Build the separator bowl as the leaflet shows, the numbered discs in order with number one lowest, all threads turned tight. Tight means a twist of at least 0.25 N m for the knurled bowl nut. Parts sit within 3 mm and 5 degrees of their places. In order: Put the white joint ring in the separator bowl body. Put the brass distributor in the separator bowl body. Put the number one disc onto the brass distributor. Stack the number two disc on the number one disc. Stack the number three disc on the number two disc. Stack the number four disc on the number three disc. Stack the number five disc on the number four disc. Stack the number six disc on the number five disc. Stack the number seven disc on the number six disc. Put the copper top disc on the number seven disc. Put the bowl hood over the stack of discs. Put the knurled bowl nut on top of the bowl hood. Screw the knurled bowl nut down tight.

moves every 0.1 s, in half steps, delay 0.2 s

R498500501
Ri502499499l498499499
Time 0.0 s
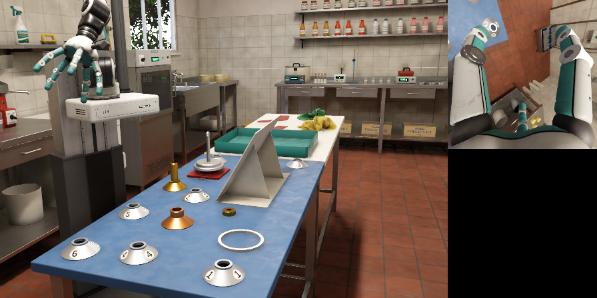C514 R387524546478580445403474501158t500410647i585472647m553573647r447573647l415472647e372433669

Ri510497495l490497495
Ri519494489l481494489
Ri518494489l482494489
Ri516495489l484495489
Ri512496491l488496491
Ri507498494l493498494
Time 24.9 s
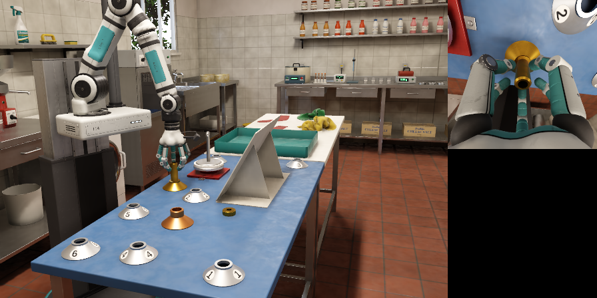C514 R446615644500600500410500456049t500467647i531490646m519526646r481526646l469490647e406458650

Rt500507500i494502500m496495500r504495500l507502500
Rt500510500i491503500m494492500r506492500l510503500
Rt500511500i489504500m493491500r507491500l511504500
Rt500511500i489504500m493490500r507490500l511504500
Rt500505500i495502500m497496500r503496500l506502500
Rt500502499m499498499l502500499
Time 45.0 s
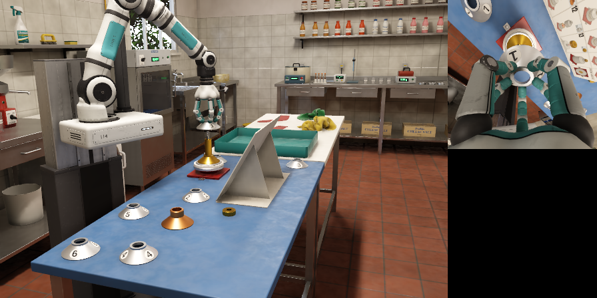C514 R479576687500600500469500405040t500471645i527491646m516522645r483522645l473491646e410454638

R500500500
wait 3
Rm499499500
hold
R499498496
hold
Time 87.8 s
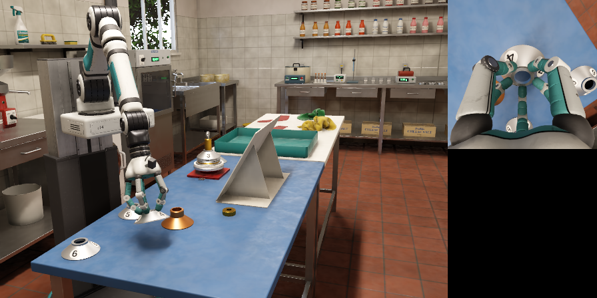C514 R444611527520591464413533536040t500471646i527491646m517523646r484522646l474491646e399478605

R521456609476484485500
R524454612489482493500l503500499
R524454612499482498500
R525458614504480501500i496501499
R525462614505478502500
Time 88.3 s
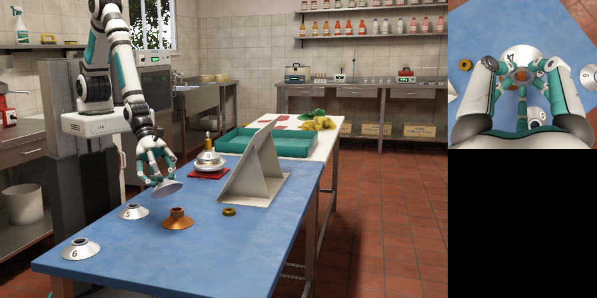C514 R450599556539577449415551514040t500471646i527491646m517523646r484522646l474491646e396462624

R525462614505476502500
R525462614506476506500
R525464614510474511500m497497499
R527464615517472519500
R527466615519472523500
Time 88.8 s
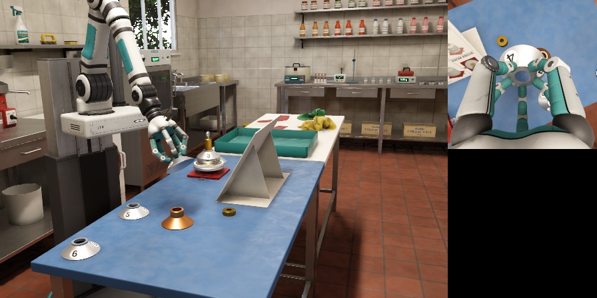C514 R457588590545581463412547496040t500471646i527491646m517523646r484522646l474491646e386451648

R530468619512470515500
R529470621506468506500
R527470622506468506500
R529472621505468509500
R528474619504466505500
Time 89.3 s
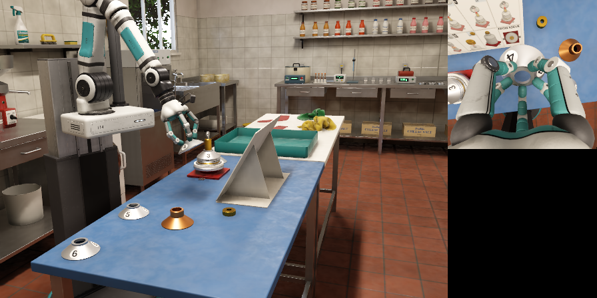C514 R464580622541589482410536474040t500471646i527491646m516523646r484522646l474491646e376448660

R528478619504464505500
R528480619503464508500
R530482619504466518500
R530486619506468536500
R532492616504468549500
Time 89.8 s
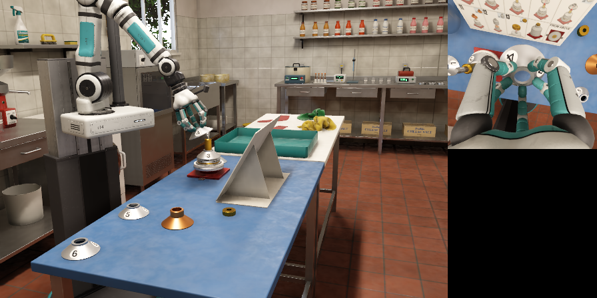C514 R471575651539592494419531450040t500471646i527491646m516523646r484522646l474491646e372448663

R532498610501468551500
R528504600499472540500
R521506586500478523500
R512508566501484510500
R505504539501490502500
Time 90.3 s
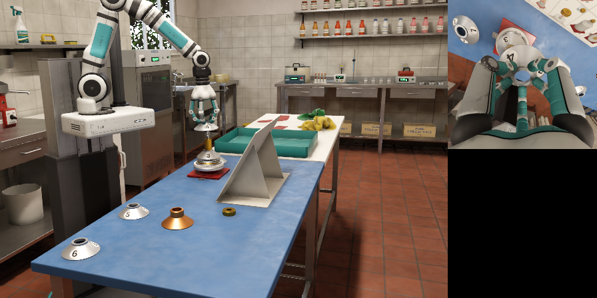C514 R477575681502600500429501429040t500471646i527491646m516523646r484522646l474491646e392451667

R501502516
hold
R500500500
hold
hold
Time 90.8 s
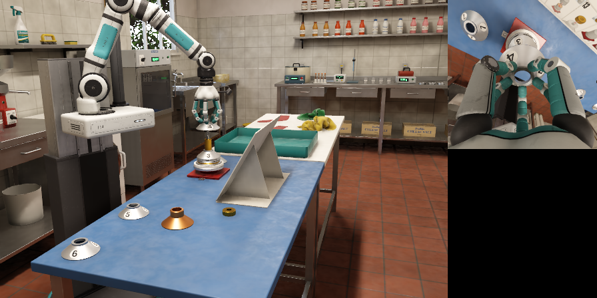C514 R479576688500600500434500425040t500471646i527491646m516523646r484522646l474491646e398454671

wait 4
R497498497
hold
hold
Ri495501498m498496498r502497498l502501499
hold
R496510499
R494528500
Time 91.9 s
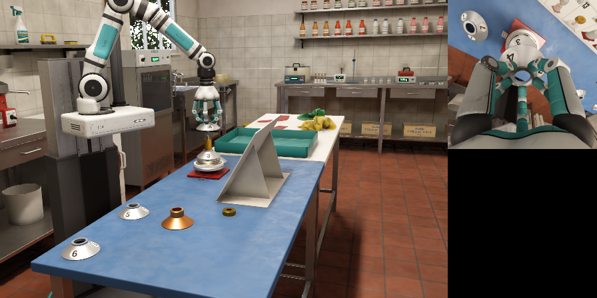C514 R479576688500600500434500425040t500471646i527491646m516522646r484522646l474491646e398454670

R496544499
R497552499
R497552499
R497550499
R497546499
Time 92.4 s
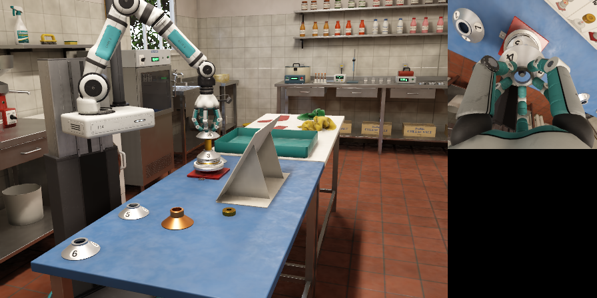C514 R478588688500600500434500425040t500471646i527491646m516522646r484522646l474491646e405457672

R497546499
R497546499
R497548499
R497540499
R497528499
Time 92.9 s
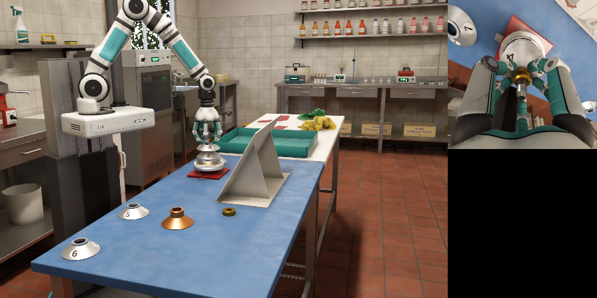C514 R478600688500600500434500425040t500471646i527491646m516522646r484522646l474491646e412460673

R497514499
hold
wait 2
Rt500502500i497501499m498498499r501498500l502500500
Rt500501500i499500500m500499500r500499500l501500500
Rt500499500i501500500m500501500r500501500l499500500
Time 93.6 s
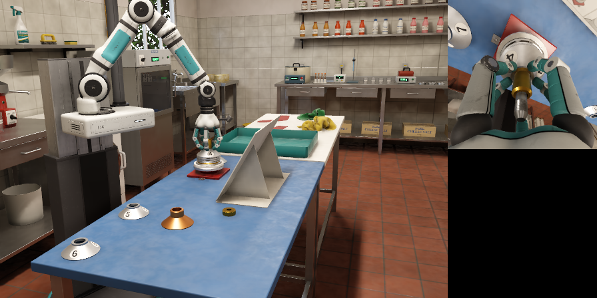C514 R478606688500600500434500425040t500471646i527491646m516522646r484522646l474491646e416463674

Rm501501500
Rt500499500i501499500r500501500l498500500
Rt500499500i501499500m501501500r499501500
Rt500496500i504499500m502503500r498503500l496499500
hold
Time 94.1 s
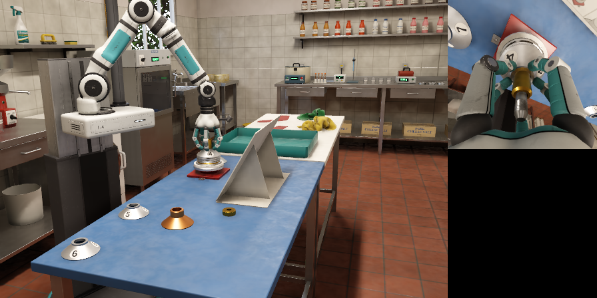C514 R478606688500600500434500425043t500470646i528491646m517524646r483523646l472491646e416463674

Rt500497500m503503500r497504500l496499500
Rt500498500i502499500m502503500
Ri502499500
Rm501502501r499502501l498500501
hold
